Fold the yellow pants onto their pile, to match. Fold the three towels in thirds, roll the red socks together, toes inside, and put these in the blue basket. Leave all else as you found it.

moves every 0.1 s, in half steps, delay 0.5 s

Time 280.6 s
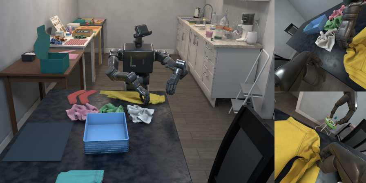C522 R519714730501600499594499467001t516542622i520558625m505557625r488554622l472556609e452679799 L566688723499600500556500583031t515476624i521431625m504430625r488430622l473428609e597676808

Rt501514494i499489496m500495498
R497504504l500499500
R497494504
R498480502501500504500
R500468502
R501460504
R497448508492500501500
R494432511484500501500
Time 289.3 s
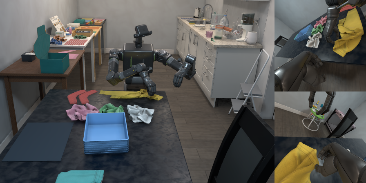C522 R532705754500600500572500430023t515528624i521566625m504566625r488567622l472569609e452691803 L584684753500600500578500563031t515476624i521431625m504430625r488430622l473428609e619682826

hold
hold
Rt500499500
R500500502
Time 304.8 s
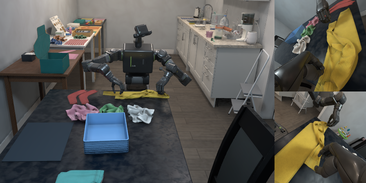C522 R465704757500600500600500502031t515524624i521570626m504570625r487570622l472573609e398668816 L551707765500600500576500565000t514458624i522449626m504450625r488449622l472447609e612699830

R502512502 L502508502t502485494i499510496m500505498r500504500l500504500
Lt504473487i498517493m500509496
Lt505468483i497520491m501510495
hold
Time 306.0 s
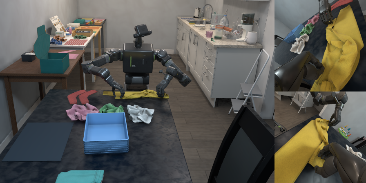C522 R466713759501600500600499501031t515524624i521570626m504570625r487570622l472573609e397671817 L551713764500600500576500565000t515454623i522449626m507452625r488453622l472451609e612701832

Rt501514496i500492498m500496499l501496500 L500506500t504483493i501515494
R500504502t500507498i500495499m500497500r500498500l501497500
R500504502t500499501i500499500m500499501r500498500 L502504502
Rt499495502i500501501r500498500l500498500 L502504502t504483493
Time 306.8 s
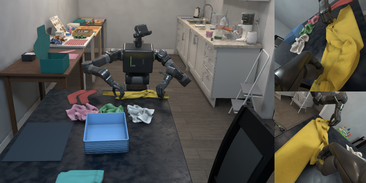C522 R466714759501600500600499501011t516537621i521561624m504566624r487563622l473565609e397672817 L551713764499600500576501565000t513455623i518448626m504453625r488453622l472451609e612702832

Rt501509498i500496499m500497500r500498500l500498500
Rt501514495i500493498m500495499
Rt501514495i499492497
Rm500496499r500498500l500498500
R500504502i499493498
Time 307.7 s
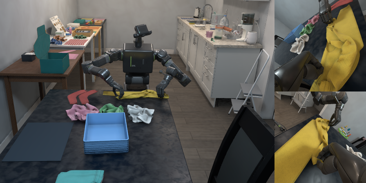C522 R466714759501600500600499501002t515542621i520557624m504560623r487558622l473560609e397672817 L551713764499600500576501565000t513455623i518448626m504452625r488453622l472451609e612702832

Rm500498500l500499500
Rt502511496m500498500l500499500
Ri500491497m500497500r500498500l500498500
Rt501512495
hold
Ri499491497m500497499l500499500
hold
Ri499490497r500499500
Rt502513495l500499500
R498504502
R500492502500500498500
R499480504501500496500m501497499r500499500
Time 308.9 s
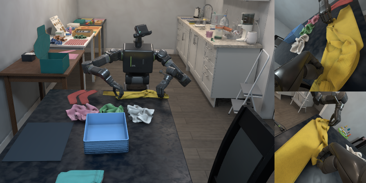C522 R466714759501600500600499501000t515542622i521556625m504556624r487553622l472555609e397672817 L551713764499600500576501565000t513455623i518448626m504452625r488453622l472451609e612702832

R501468504501500494500i499489496l500499500
R499462506501500492500t502513495
R494456511501500484500m500497499
R487450520500500478500t502514495i500489496
R480448525500500474500
R479450527501500472500
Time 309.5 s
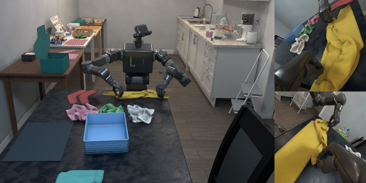C522 R466712759503600500600497501000t515542622i521556625m504556624r487552622l472554609e397671818 L551713764499600500576501565000t513455623i518448626m504452625r488453622l472451609e612702832

R482452525501500472500i499488496m500496499r500499500l500499500
R479452527501500470500
R467458531501500468500t501514494e464504545
R449466538501500466500i499488495r500499500
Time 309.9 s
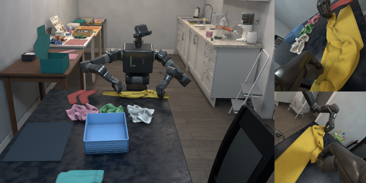C522 R465703762514599500599486501000t515542622i521556625m504556624r487552622l472554609e393671820 L551713764499600500576501565000t513455623i518448626m504452625r488453622l472451609e612702832

R440470543500500464500t502515494m500496498l500499500
R443472541500500464500
R463482526502500478500
R486492512502500490500
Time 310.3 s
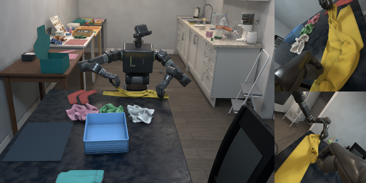C522 R461693767534594501594466501000t516542623i521556626m504555624r487551622l472553609e387672828 L551713764499600500576501565000t513455623i518448626m504452625r488453622l472451609e612702832

hold
hold
hold
hold
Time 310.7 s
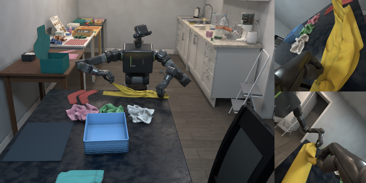C522 R451687775556583500583444501000t516543622i522556626m504555624r487550622l472552609e379674840 L551713764499600500576501565000t513455623i518448626m504452625r488453622l472451609e612702832

hold
R502500502
hold
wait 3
R493520507499498516500
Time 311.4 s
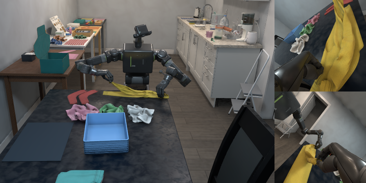C522 R450687775557582501582443501000t516543622i522556626m504555624r487550622l472552609e378674842 L551713764499600500576501565000t513455623i518448626m504452625r488453622l472451609e612702832

R484544514499498530500
R479558517498498536500
R479558517498500536500
R483554516500500540500
R488548510500500540500e501486494
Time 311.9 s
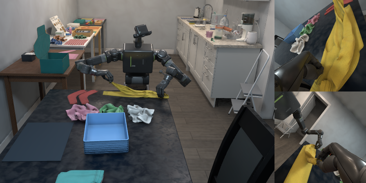C522 R450687775557582501582443501000t516543622i522556626m504555624r487550622l472552609e378674842 L551713764499600500576501565000t513455623i518448626m504452625r488453622l472451609e612702832

R493544507500500540500
R493544507500500538500
R495540505499500532500
R497534504500500524500
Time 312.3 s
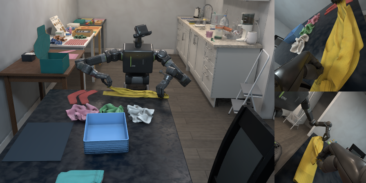C522 R445700778535594500594465502000t516543623i522556626m504555624r487550622l472552609e377673844 L551713764499600500576501565000t513455623i518448626m504452625r488453622l472451609e612702832

R498518502500500514500t501509497i499491497m501498500r500502500l500502500
R496504501t500499500i499497499m500502501r500506500l500505500
R494498501t499491502i499504500m500506501r500507500l500509500
R494498501t500493502i499502500m500504501r500507500
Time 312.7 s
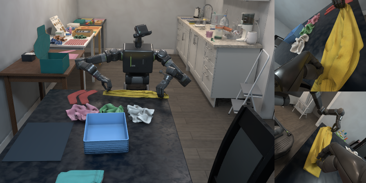C522 R442709780508600501600492502000t516543623i522556626m504554624r487550622l472552609e377671843 L551713764499600500576501565000t513455623i518448626m504452625r488453622l472451609e612702832

R496500501t500487501i500508499m500509500r500508500l500509500
R496498501t500496500i500504499m500502500r500504500l500503500
R496498501t500493500i500509499m500507500r500507500l500507500
R496498501t500499500i500504500m500503500r500503500l501503500
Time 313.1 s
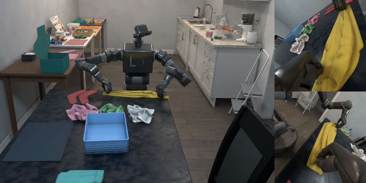C522 R441713780500600500600500502000t515541623i521556626m504556625r487554622l472555609e378671841 L551713764499600500576501565000t513455623i518448626m504452625r488453622l472451609e612702832

R496498501t500493500i500507501m500507500r500508500l501508500
R496496501t500493500i500505501m500507500r500507500l500507500
R498490502
R500484500m500503500r500503500
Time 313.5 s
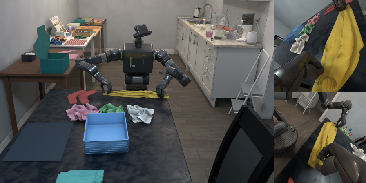C522 R440713780500600500600500502016t515531624i521563625m504562625r487561622l472563609e378671842 L551713764499600500576501565000t513455623i518448626m504452625r488453622l472451609e612702832

R502486500
hold
hold
R508496499t500498500i500502500m500502500r500502500l500503500 L502482500
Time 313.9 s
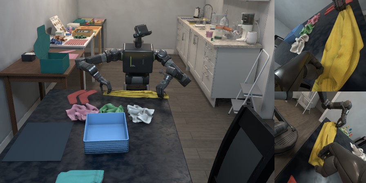C522 R439713780500600500600500502030t515524624i521570625m504570625r487570622l472572610e377671842 L551713764499600500576501565000t513455623i518448626m504452625r488453622l472451609e612702832

R516496499 L504460501
R521494497498500500500t500495500i500505500m500505500r500505500l500505500 L504444501500500498500i501514494
R521496497 L508442503
R514500498 L528438501
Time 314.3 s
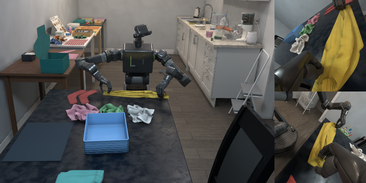C522 R439711779500600500600500502034t515523624i521571626m504571625r487571622l472573610e377670842 L551713764499600500576501565000t513455623i518448626m504452625r488453622l472451609e612702832

R506508501 L551438498
R502510502 L565434496t503489496i501510496m500501498r500496500l500496500
R500510502 L563440498
R500506502 L543460499i500511496l500497500
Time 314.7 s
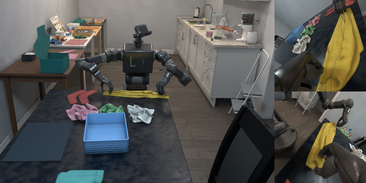C522 R441710779500600500600500502040t515520624i521574626m504575625r487575622l472577610e378671841 L551706764500600500576499565000t513455623i519448626m504452625r488453622l472451609e612699829

Lt502494498i499508497m501502499
L502498502t501502500i500504499m501500500
Lt501503500i500504499m500499500
L500498502i500504499
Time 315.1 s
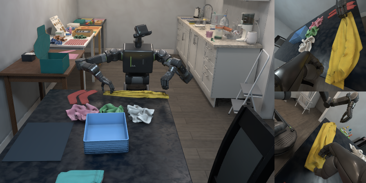C522 R443712778500600500600500502044t515518624i521576626m504577625r487577622l472579610e379671840 L561694763500600500576499565000t514454623i520448626m504451625r488452622l472449609e615692828

Rm500499501 Lm499500500
Lt500499500i500503499
R500500502
R500502502
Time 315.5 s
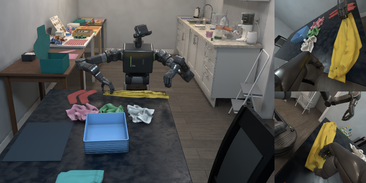C522 R443713778500600500600500502044t515518624i521576626m504577625r487577622l472579610e379672840 L565690763500600500576499565000t515455623i521447626m504450625r488449622l472447609e617689828

R500504502
R500504502 Lt501499499m501501500
R500504502t500503500i500498500m500498500r500495500l500496500
R500504502t501508499i500495499m500497499r500493500l500493500
R500506502t501514498i500493499m500496499
Rt501513498i500493499m500495499r500496500l501496500
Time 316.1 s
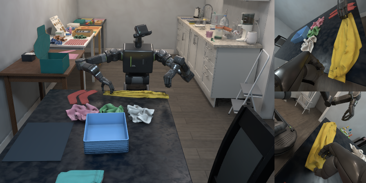C522 R443713779500600499600500502044t515517624i521576626m504576626r487577622l472579610e379672840 L565690763501600500576499565000t514457623i522450626m503450625r488449622l472447609e617689828

Rt500506499r500497500l501497500 Li500500499
Rt499500500m500497500r500496500l500496500
R498504502t500497501i500499500m500498501
R498506502t500496501r500497500l500497500 Lt500498499i500499500
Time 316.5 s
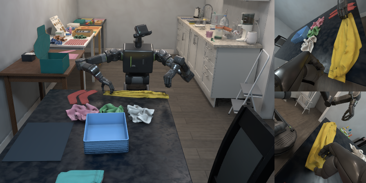C522 R443713779500600499600500502040t515520624i521575625m504575625r487573622l472575610e379672840 L565690763500600500576499565000t514458623i522450626m504450625r488449622l472447609e617689828

hold
Rt500497501 Lt500498499
Ri500500501
Rt500497501i500501501m500500501r500503500l500503500
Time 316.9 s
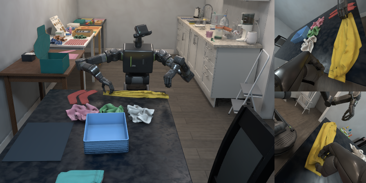C522 R443713778501600499600499502024t516530623i521569625m504571624r487568622l473570610e379672840 L565690763500600500576499565000t514458623i522451625m504451625r488449622l472447609e617689828

Rt500501500m500501501r500502500l500502500 Li501498500
Rt500507499i500498500m500499501r500499500l500499500 Lt500498499
Rt501512497i500495499m500498500r500498500
Rt501517495i500492498m500496499
Rt501518494i500490497m500494499r500498500l500498500
Rt501514495i500491497
Rm500496500
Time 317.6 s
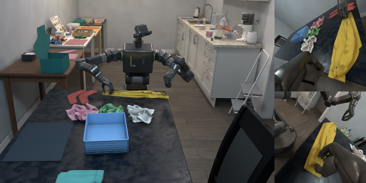C522 R443713778501600499600499502029t515526624i521569625m504570625r487567622l472569610e379672840 L565690763500600500576499565000t514459623i522451625m504451625r488449622l472447609e617689828

Rt501506498i499494498m500497500r500498500l500498500
R500506502i499494499
Rt501506498m500498500r500498500
Rt501507498i500493499m500498501r500498500l500498500
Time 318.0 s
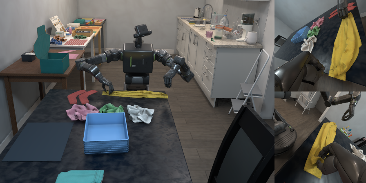C522 R443714778501600499600499502004t516544619i521561623m504565623r487564622l472566610e379672840 L565690763500600500576499565000t514459622i522451625m504451625r488449622l472447609e617689828

R498506502
Rt501508497i500492498m500497500r500498500l500498500 Lt500499499
Rt501509497r500498500l500498500
Ri499491497
Rt501510496m501497500 Lt500498500
Rr500499500l500499500
R498506502
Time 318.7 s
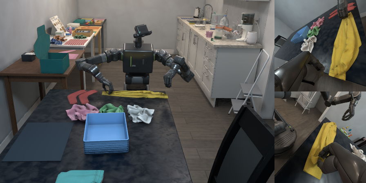C522 R443714778501600499600499502001t516545620i521560624m504561623r487560622l472562610e379672840 L565690763500600500576499565000t514459622i522451625m504451625r488449622l472447609e617689828

Ri500490497r500499500
hold
Rt501510496l500499500
Rm500497500
Rr500499500
Rt501511496
Rm500497499
Rt501511495i499489497l500499500
Rm500496499
R500504502t501511495r500499500 L504496501i501497501
R500494502i500489496 L524482502500504500500t500501500i501493502m500498500r500498500l500498500
R500480502502502502500t501512495 L546466501500510500500t500503500i500494501m500496500r500496500l500497500
R502470502i500488496 L560456504500512502500t500511501i500488501m500490500r500493499l500491500
R504462503502500500500l500499500 L566456505500512502500t500505501i500494500m500495500r500496500l500496500
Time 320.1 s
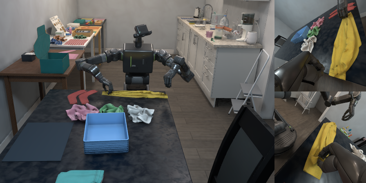C522 R443714778501600499600499502000t516545621i521560625m504559624r487557622l472559610e379672840 L565690763500600500576499565000t513459623i522451625m504451625r488449622l472447609e617689828

R512448502501500494500t501513495m500496499r500499500 L571460510497512506500t501507501i500491500m500492500r500492500l500493500
R521432497500500486500 L579464513495512507500t501502500i499496499m500497500r500496500l500497500
R525424496501500482500 L583468515494512509500t501507500i499492499m500492500r500491500l500492500
R525424496501500482500t501513494i499487496m500495498r500499500l500499500 L583468515494512511500t500502500i499498499m500497500r500497500l500497500e535470532
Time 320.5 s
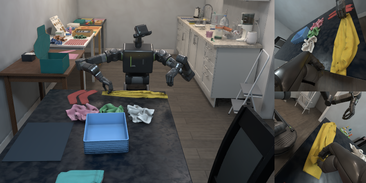C522 R443712778500600500600500501000t516545621i521560625m504559624r487556622l472558610e379672840 L570686763500600500578499562000t513461623i522448626m504448625r488447622l472445609e618687828

R525424496501500482500 L583468515494514511500t500506501i500493500m500493500r500493500l500493500e534468530
R525424496499500480500t501514494e507486485 L582468517494512511500t500503501i500497500m500497500r500497500l500497500e526466525
R525426496499500480500r500499500 L581470515496512512500t501507501i500493500m500492500r500492500l500491500e519468517
R523430498501500482500i499487495l501499500 L577470514496512510500t501508500i500492500m500491500r500491500l500491500e519460517
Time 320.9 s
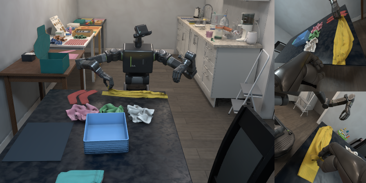C522 R446701778506600500600494501000t516546622i521560625m504559625r487555622l472557610e379670838 L585679765496600498583504555014t514468624i522439626m504440625r488439621l472438609e623683831

R514456498 L549482510497508506500e513472510
L519490505
Lt500502500
R498500502498500498500
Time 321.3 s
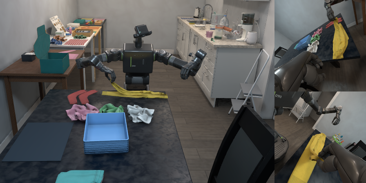C522 R451685777519598501598481501000t516545622i521560626m504558624r487554622l472556610e381668835 L601673767488599495587513547026t514474624i521433626m504433625r488433621l472431609e629677837

hold
hold
hold
hold
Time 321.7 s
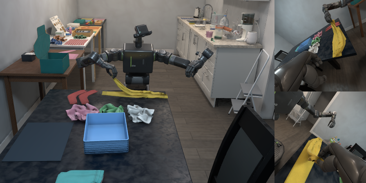C522 R454678776525597501597475501000t516546622i521560626m504558625r487554622l473555610e382666833 L610670769483598494589518543041t515481624i521425626m504425625r488424621l472423609e632672840

R498498502
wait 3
R485536506499500504500 L493502503500500498500t500499500i500501500m500501500r500501500l500501500
R470572507499500506500 L489506502501500496500t500497500i500503500m500503500r500503500l500502500
R462594508501502506500 L486508502t500495500m500501500
R462590508501500508500 L484508501503500496500t500498500i500503500m500502500l500502500
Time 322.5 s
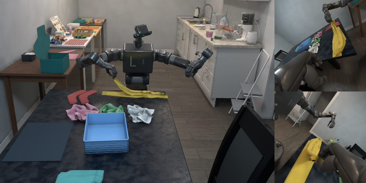C522 R454678776526597501597474501000t516546622i521560626m504558625r487554622l473555610e382666833 L610670769484598494589517543042t515482624i521425626m504425625r488424621l472423609e632672840

R470578507500500514500 L479512503503498494500t500497500i500502500r500502500l500502500
R481562507499500518500e497504508 L477516502503494492500t500493498i499505499m500503499r500503500l501503500
R485554508498500522500e497496504 L475516502503492492500t500499500i500501500m500501500r500502500
R487550506498500522500 L473514502503492494500t500496499i500503499m500502500r500502500l500502500
